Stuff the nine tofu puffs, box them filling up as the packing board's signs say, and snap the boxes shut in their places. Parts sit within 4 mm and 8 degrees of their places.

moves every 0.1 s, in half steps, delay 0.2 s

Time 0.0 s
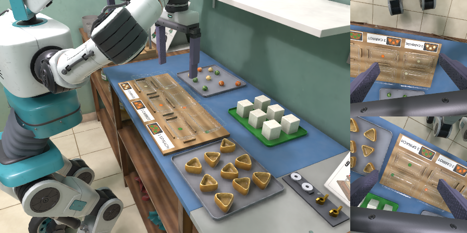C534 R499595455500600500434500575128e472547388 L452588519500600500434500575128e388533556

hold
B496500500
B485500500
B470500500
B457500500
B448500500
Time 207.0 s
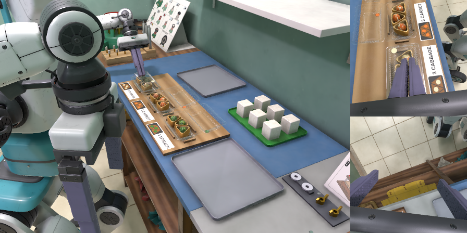C534 R469595332500600500509500600128e402547305 L468636538526576441409500459004e375596561

L597498501e587480531
L597500501e590482524
L595502502e587480519
L583516499e574482511
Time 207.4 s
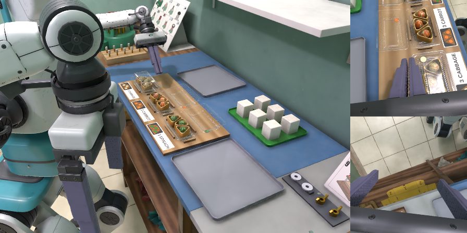C534 R469594332500600500509500600128e402546305 L486635538526576441409499460004e395592568

L566530497e556488505
L540546497e534494502
L518556494
L505556494
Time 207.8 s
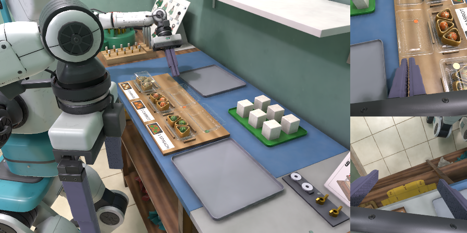C534 R469594332500600500509500600128e402547306 L501643537526577441409499459004e409589570

L502546493
L506528485
L510508477
L507500482
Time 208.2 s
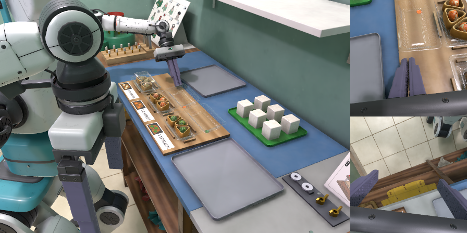C534 R469594332500600500509500600128e402547306 L502651534526576441409500459004e410589570

L501496494
L498486501
L496476501
L490464497
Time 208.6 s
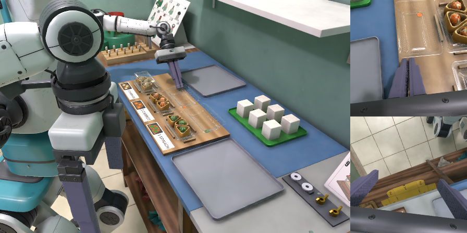C534 R469594332500600500509500600128e402547306 L503650533526576441409500459004e411589570

L484456492
L473454488
L461456485
L450464478e451516495
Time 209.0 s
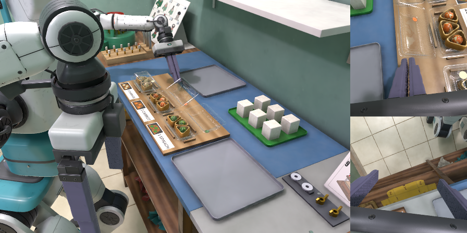C534 R469595332500600500509500600128e402547306 L499641532527577441409500459004e406589570

L442476474e448522492
L438494472e441516490
L438508472e442510487
L446520476
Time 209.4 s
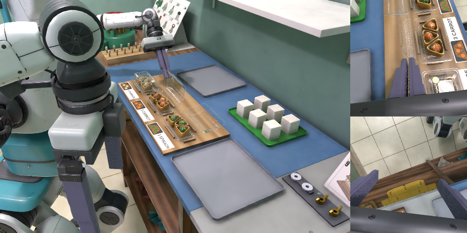C534 R469595332500600500509500600128e402546305 L485636525527577442409500459004e394593568

L457526480
L473524488
L488508494
L500474500
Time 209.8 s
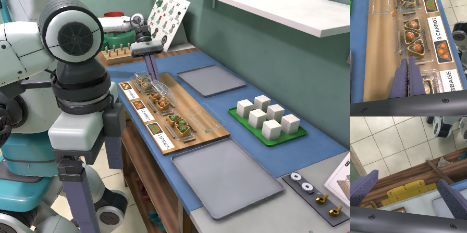C534 R469594332500600500509500600128e402546305 L477641522527577441409500459004e385594565

L508442501
L515432496
L514440489
L511466491
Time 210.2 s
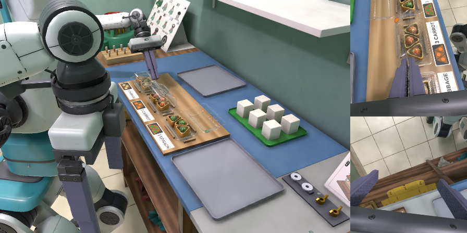C534 R469595332500600500509500600128e402546305 L479629521526577441409500459004e387593566

L505490496e507504502
Le500508500
hold
hold
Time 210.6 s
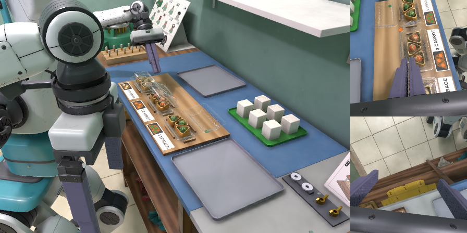C534 R469595332500600500509500600128e402547306 L480627520526577441409500459004e390593567

hold
hold
L512500463
L522502427
L517510411
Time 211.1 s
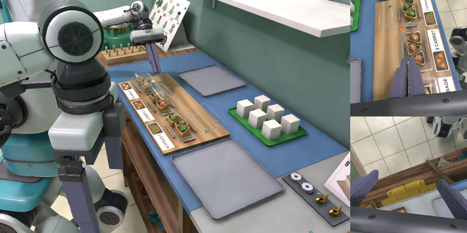C534 R469594332500600500509500600128e402547305 L481627517526576441409500459004e391593567

L507520414
L494532436
L484540462e490506497
L483536481
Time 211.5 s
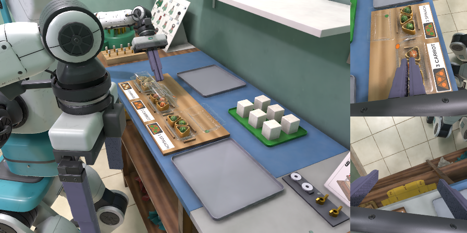C534 R469595332500600500509500600128e402547306 L483630501526577441409500459004e397590569

L487528490
L493522498
L497516500
L498512501
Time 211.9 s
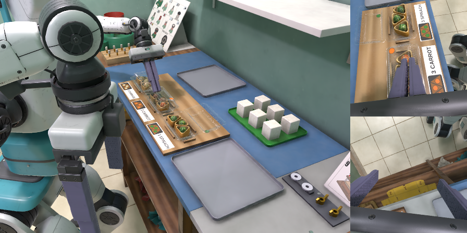C534 R469595332500600500509500600128e402546305 L480638497526576441409500459004e394591568

L498510501
L498512501
L498516501
L498520501
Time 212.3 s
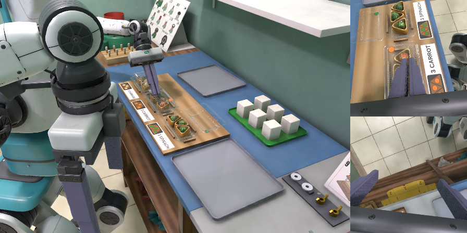C534 R469594332500600500509500600128e402546305 L480639497527576441409500459004e393591568

L498522501
L498520501
hold
hold
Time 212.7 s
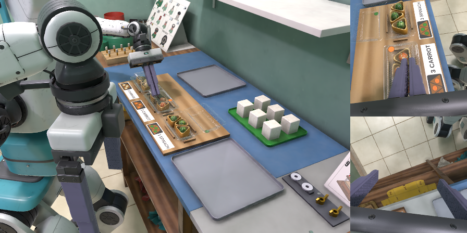C534 R469595332500600500509500600128e402546305 L480640497527575440409501459004e393591568

L501498502
L508480501
L543474500
L576480500
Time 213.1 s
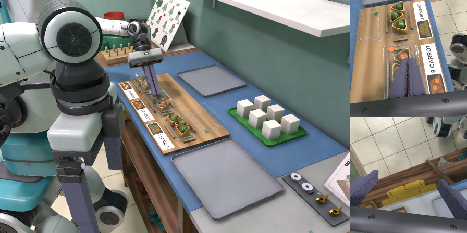C534 R469595332500600500509500600128e402546305 L480638497526576441409500459004e394591568

L593492499
L598498500
L598500500
L594502501
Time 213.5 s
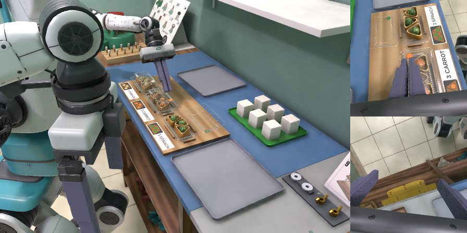C534 R469594332500600500509500600128e402546305 L496636497526577441409499459004e414587570

L583514499
L566530497
L539548495
L518556494
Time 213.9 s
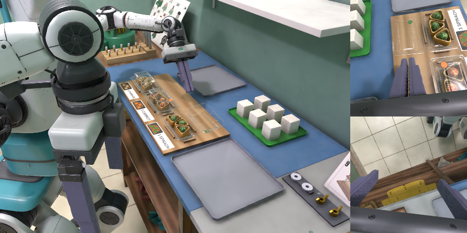C534 R469594332500600500509500600128e402546305 L517639497526577441409499460004e431585567

L506554495
L505548494
L506528485
L510508477
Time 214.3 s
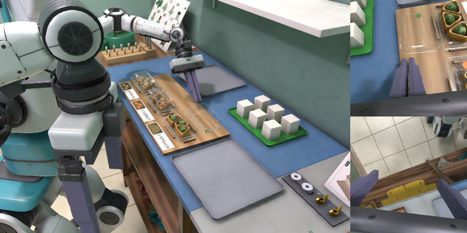C534 R469594332500600500509500600128e402546305 L520649495526576441409500459004e435587566

L507498482
L501496494
L497486500
L497476500
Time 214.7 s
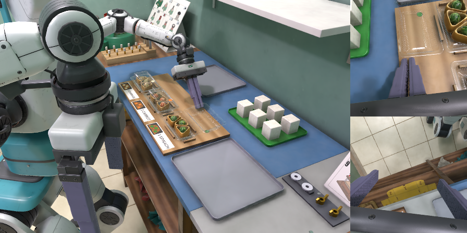C534 R469595332500600500509500600128e402546305 L521651492526577441409500459004e437587565

L490466497
L484456495
L471452489
L461456482
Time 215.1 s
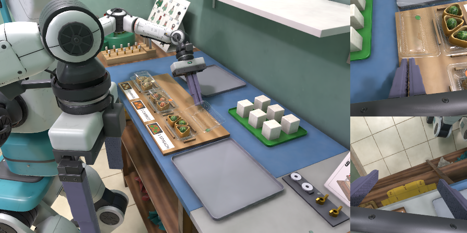C534 R469595332500600500509500600128e402546305 L520645491526577441409500459004e435586566

L450466478
L442476474
L438492472
L439508474
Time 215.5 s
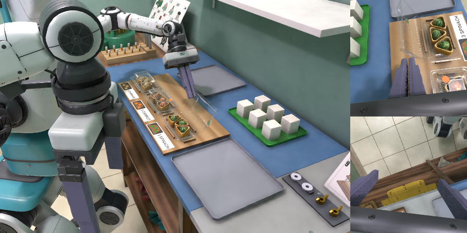C534 R469595332500600500509500600128e402546305 L510636487527577442409500459004e428586568

L446522476
L457526480
L472522486
L485510494
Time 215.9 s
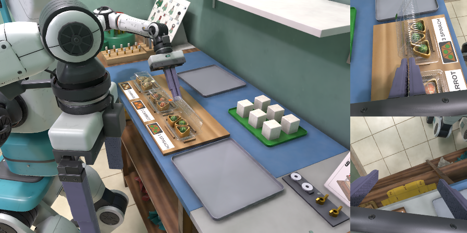C534 R469594332500600500509500600128e402546305 L498639482527577441409500459004e421586569

L500474500
L510440503
L515432496
L514442489
